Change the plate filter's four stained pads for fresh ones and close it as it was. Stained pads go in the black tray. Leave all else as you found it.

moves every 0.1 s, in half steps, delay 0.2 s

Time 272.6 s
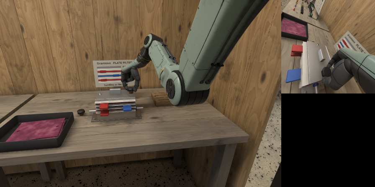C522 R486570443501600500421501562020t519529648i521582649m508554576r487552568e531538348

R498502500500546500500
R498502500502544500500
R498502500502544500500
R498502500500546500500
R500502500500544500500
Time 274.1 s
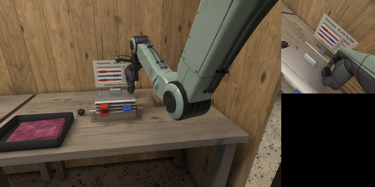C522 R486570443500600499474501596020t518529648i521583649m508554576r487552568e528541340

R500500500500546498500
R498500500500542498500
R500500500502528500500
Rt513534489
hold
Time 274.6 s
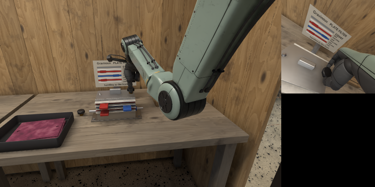C522 R486570443499600500507500600020t515529648i521582650m508554576r487552568e524541340

R500500500
Rt511526493i503476493
Rt504509498i501492498
R500498500t500499500i499500500
Ri499501500
hold
Rt501500500i500501500
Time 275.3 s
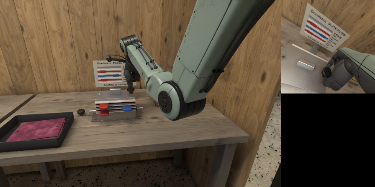C522 R486570443500600500508500600023t515527648i521584650m508554576r487552568e524540340

Rt501498500i500502500
Rt502493500i500507500m500499504r500498503
Rt503492500i499508500m500500507r500497507
Rt503495501i499505500m500500507r500497508
R500492500t502499501i499501500m500500507r500498507
R500476500m500499506r500499505
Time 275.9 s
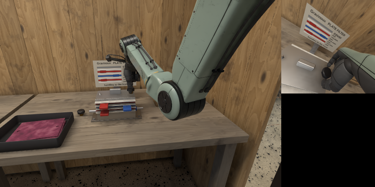C522 R486570443500600500508500600034t518520648i520593650m508554582r487549574e524540340

R500462500m500499505
R498458498r500500502
R484460500m500500502
R458466500
R432478499
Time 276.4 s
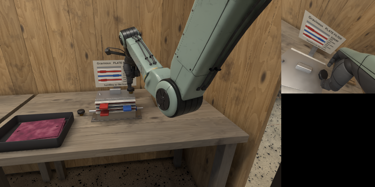C522 R484561443500600500508500600033t519520649i520592650m508553589r487548579e522539343

R406490497
R390504497498494498500
R388516497500482500500
R390528497500472502500
R394538497500466502500
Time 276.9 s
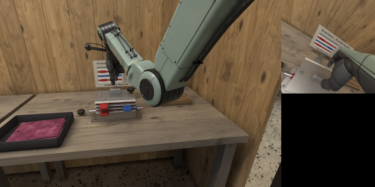C522 R459559442501600499502501600033t519520649i520592650m508553590r487548579e510533348

R396548497502462502500
R400558497502460502500
R406564499502460502500
R414570499502462502500
R426574499502464502500
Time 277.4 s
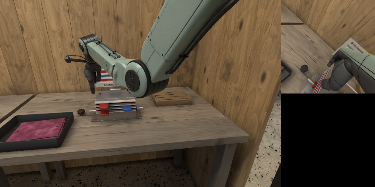C522 R430573441501600500467501594033t519520649i520592650m508553590r487548579e500528351

R440574497500470504500
R456572500500478504500
R476558500502488504500
R490540500
R498522500502498502500
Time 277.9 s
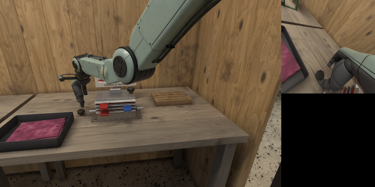C522 R415592441501600500445501584033t519520649i520592650m508553590r487548579e493520356

hold
hold
hold
R502510500
R504522500
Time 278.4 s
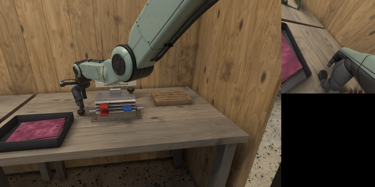C522 R414595441500600500445500583033t519520649i520592650m508553590r487548579e493520357

R504526498
R502524498t501502500i500499500
R500522500t501506500i500495500
R500518500t501509500i500492500
R500510500t500511500i500490500
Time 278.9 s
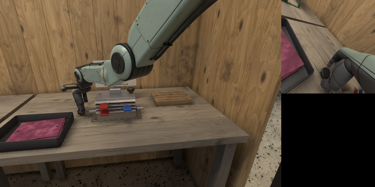C522 R415602441500600500445500583030t519522649i520591650m508553590r487548579e492519358

Rt500510500i501489500
Rt500504499i500496499m500500499
Rt501512497i502487497m500500496r500501497
Rt502521494i503479494r500500496
Rt502521494i503479494m500500496
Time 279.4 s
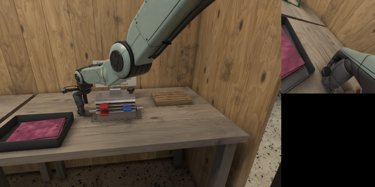C522 R415603441500600501445500583021t519528649i520585650m508553588r487548579e492518358

Rt502524494i503476494m500500496r500500497
Rm500500496r500500497
R500496500m500500496r500500497
R500480500m500500496r500501497
R500462500m500500496r500501497
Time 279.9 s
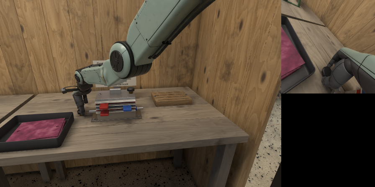C522 R415603441500600501445500583020t520529649i520584650m508553582r487548573e492518358

R502446500500494500500
R504438498500484500500m500501497r500501497
R506440498500472500500
R508448496498462498500
R510454494498456500500r500502499
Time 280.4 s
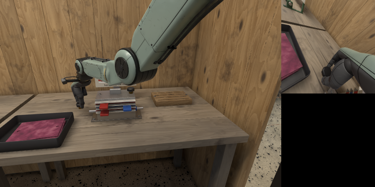C522 R416589440500600501435499576020t520529649i520584650m508554576r487550569e496523356

R512454496498454500500
R518456494498450500500
R524452494500448500500
R532456492498446500500
R536458492498442500500
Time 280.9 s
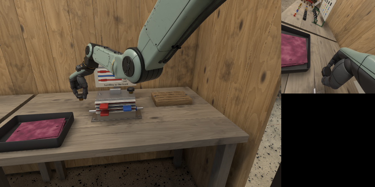C522 R420576439500600501408500540020t520529649i520584650m508554576r487552568e501522361

R540462492498440500500
R546466495498440500500
R550474497498438498500
R552480499498440498500
R552486501496446498500
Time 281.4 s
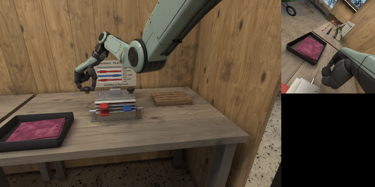C522 R432566437500600502401500484020t519529649i520584650m508554576r487552568e504515371

R548494503496454498500
R540502504498468500500
R532508506498482500500
R518506502498492498500
R506500500500498498500
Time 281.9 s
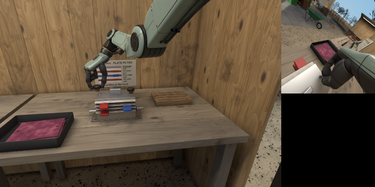C522 R444566438499600500413500450020t519529649i520584650m508554576r487552568e505507380

hold
hold
R498506500
R500512500
R500514500
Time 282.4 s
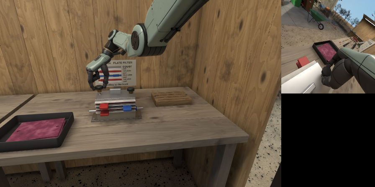C522 R445566438500600500414500449020t519529649i520584650m508554576r487552568e505506380

R500512500
R500510500
R500512500500504500500
R498508498500520500500
R500506498500540500500
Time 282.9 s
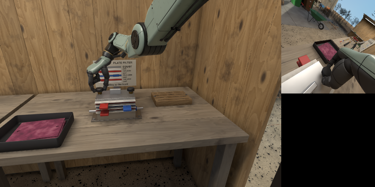C522 R445569438500600500413500450021t519529649i520583650m508554576r487552568e505506380

R500506498500554500500
R500506498500562500500
R498506498500566500500
R498506496500566500500
R500506496500564500500
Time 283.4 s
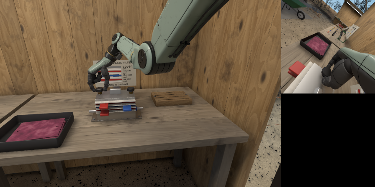C522 R445569438500600500400500498021t519528649i520583650m508554576r487552568e512522367

R498506496500564500500t505524494
R498506498500564500500
R498506496502562500500
R498506496502560500500
R498506496500560500500
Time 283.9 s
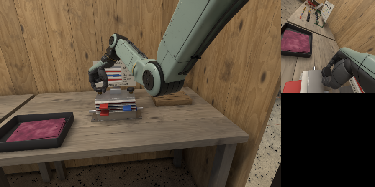C522 R445569438500600500417500555021t518529649i520583650m508554576r487552568e514532353

R498506496500558498500
R498506498500558498500
R498506498500558500500
R498506496500558500500
R498508496500560500500
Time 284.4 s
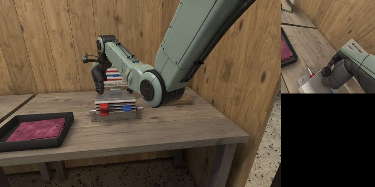C522 R445569438500600500458500591021t519529649i520583650m508554576r487552568e511535346

R498508498500560498500
R496506498500562498500
R496506498500564500500
R498508498500564500500
R498508498500564498500t506525494i503478494
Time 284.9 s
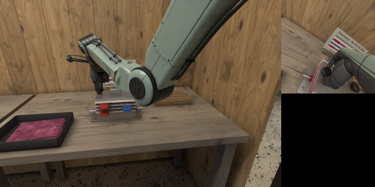C522 R445569438499600501515499599021t518529649i520583650m508554576r487552568e503531346

R496506498498566498500
R496506498498564500500
R498508500500556500500
R498506500500546498500
R498502500498528498500
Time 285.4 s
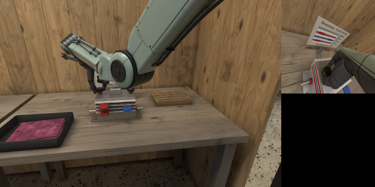C522 R445569438499600501567500574020t519529649i520584650m508554576r487552568e490521353

R498498500
R498494500
R498490500
R498490500
hold
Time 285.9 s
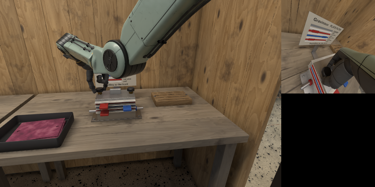C522 R445569437501600500576500565020t520529649i520584650m508554576r487552568e487517356

hold
R498496500t502512497i501488497
R498502500t499500500i500499500
R496502498t500499500i500501500
R494502496
R492502494t501499500i500499500
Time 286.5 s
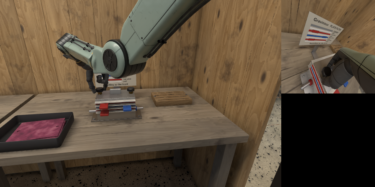C522 R445569437500600500576500565023t519528649i519586651m508554576r487552568e487517356

R492502492i500499500
R490502492t500495500i500501500m500500501r500500501
R490502492t500492500i501503499m500499506r500498505
Rt500490500i501506499m500500507r500499506
Rt500490500i502507499m500500507r500499506
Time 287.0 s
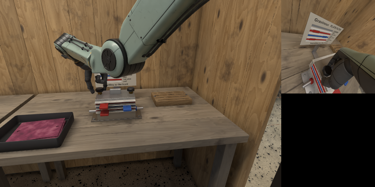C522 R443569436500600500576499565031t520524649i519594651m508553578r487551569e486516355

Rt499489500i501510499m500500507r500499506
R500502498t500491499i501510499m500499506r500498505
Ri500503500r500498504
Ri499498501
R498500494m500500501
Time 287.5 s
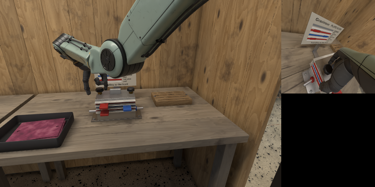C522 R443569436500600500576500565051t520510649i520607649m508552589r487549578e486516355

R494498484r500500501
R490498470500498502500i500499500
R491498454
R487502450500500500500i500495500
R476500464i501491500
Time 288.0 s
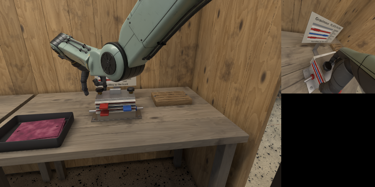C522 R442569430500600500575500566053t520509648i519611649m508552589r487548580e487520351

R466500486i502489501
R456500510i503489501
R454498531i504489501
R451500553i504491501
R471504558i503503501
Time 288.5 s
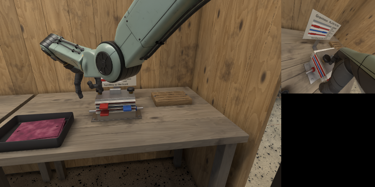C522 R434569425500600501577500564045t520509648i519594650m508552589r487548580e481515351

R497506546i502508501
R520498526i500507500
R532494504i499506499
R536498486i498504499
R540502472i497506500
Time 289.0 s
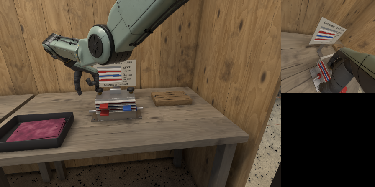C522 R434569435499600500575500566047t520509648i523598650m508552589r487548580e480510357

R540502456
R531502442i494495500
R505500448i495487501
R476500468i496485500
R458504494i498488500
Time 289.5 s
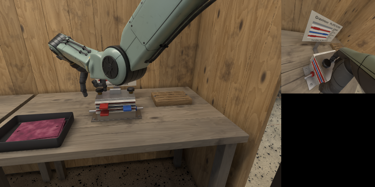C522 R441569426499600501575500566053t520509648i519610649m508552589r487548580e487521349

R456504518i500490500
R458500538i501493501
R465504552i500502500
R483504550i499507500
R504502538i499510500
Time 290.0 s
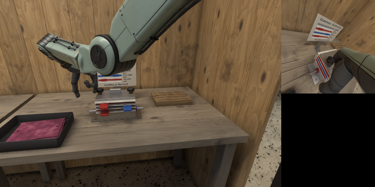C522 R431569430500600501576499565044t520509648i519591650m508552589r487548580e479511354

R522498520i500511500
R534498500i500510500
R542500484i499510500
R546502467i496511499
R545504450i495510499
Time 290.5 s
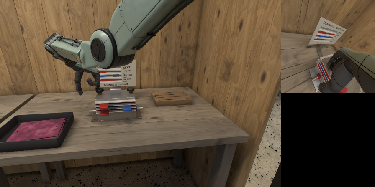C522 R434569435498600501574501567048t520509648i525600651m508552589r487548580e482513355

R527502444i494497500
R496498456i496489501
R472502476i498489501
R460504500i499490501
R456502522i501490501
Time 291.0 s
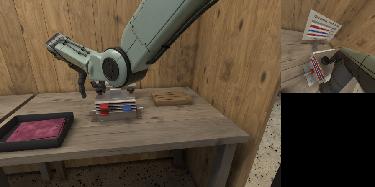C522 R439570425500600501576500566054t520509648i516611649m508552589r487548580e486521349

R448500523i502488501
R440504511
R452506509
R468502524i501504500
R488492538i501505500
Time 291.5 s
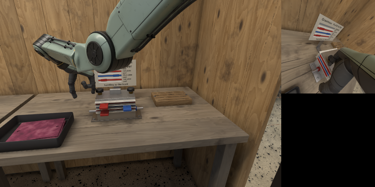C522 R427571426500600500576500565047t520509648i518598650m508552589r487548580e477510352

R505494548
R521500550
R531502546
R544502530
R554498513
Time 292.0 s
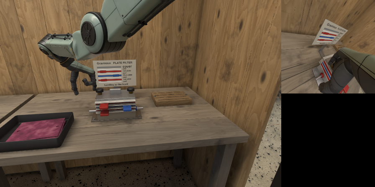C522 R430570439500600500576500566050t520509648i519603650m508552589r487548580e475502360

R554498491
R548496473
R534498470
R514500484
hold
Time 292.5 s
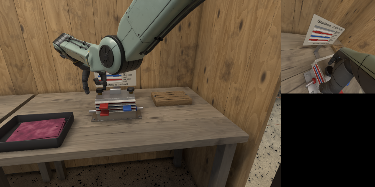C522 R443569436499600500575500566050t520509648i519603650m508552589r487548580e486517355

hold
hold
R494502490
R490504476500498500500
R496504462500484500500
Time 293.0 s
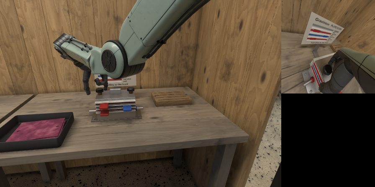C522 R442569435500600500576500566050t520509648i519603650m508552589r487548580e486517354

R505502452500468500500
R505500448500458500500i501494500
R494500458500452500500i501491501
R482500476500446500500i502489501
R468500494500440500500i504489501
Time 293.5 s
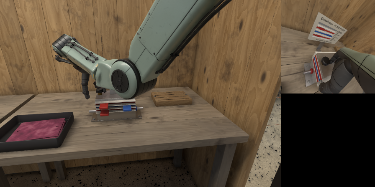C522 R444570424500600500554500584053t520509648i517609649m508552589r487548580e496530342

R454500511500436502500i504489501
R460504528500434502500
R498508532498438500500i502506501
R536500528500440502500i501505500
R564494523502442504500i499505500
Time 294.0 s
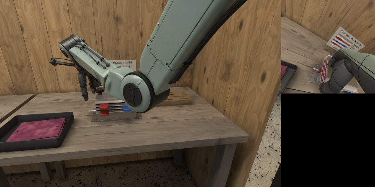C522 R438571426501600500501500600047t520509648i521597650m508552589r487548580e504535339

R576496519502444502500i497506499
R586498523502448500500i495505499
R582500517500450498500i492495499
R564496497500450500500i494483501
R526496472500446502500i497480502
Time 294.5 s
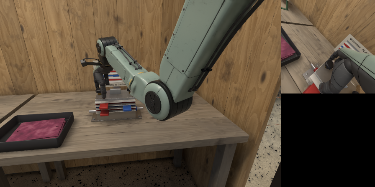C522 R454571432500600500449500586057t520509648i520618648m508552589r487548580e519540339

R494498460500448500500i500483501
R495502454500464500500i501489501
R508504460i500499500
R498502468i501504500
R474498476i501507500
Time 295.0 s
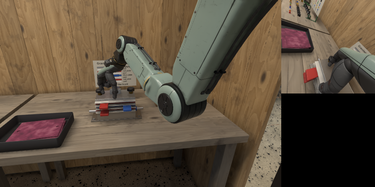C522 R459570422500600501422500563046t520509648i518595650m508552589r487548580e525542336

R456498492i501507500
R446500505
R448500521
R460500536
R475498546
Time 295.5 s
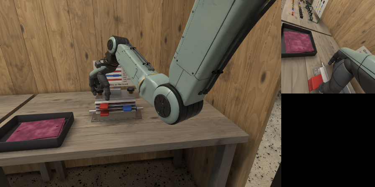C522 R448570421500600500422500563050t520509648i519603650m508552589r487548580e520540338

R489498552t499504500i500497500
R503500554t499507500i500494500
R513500552i500491500
R514500532t500506500i500494500
R506498510t500505500i500495500
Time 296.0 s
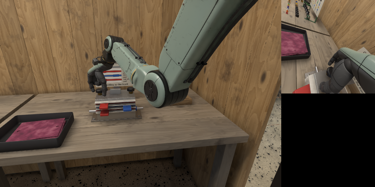C522 R446570435500600500422500563041t519514648i519597650m508552589r487548580e515534349

Ri500497500
Rt501500500i500499500
Rt501505500i501494500m500500499r500500499
Rt501513499i501486498m500500496r500500496
R498500502t500511499i501489499m500500497r500500497
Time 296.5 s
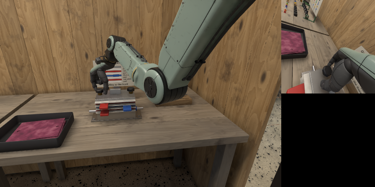C522 R446570437500600500422500563034t520519648i520592650m508552589r487548580e515534350

R496500502t500498500i500499500m500500499r500500499
R498498498t500484501i500511500m500500502r500500502
R504498494t500481501i500516500m500500503r500500503
R506500494
R506500494i500506500
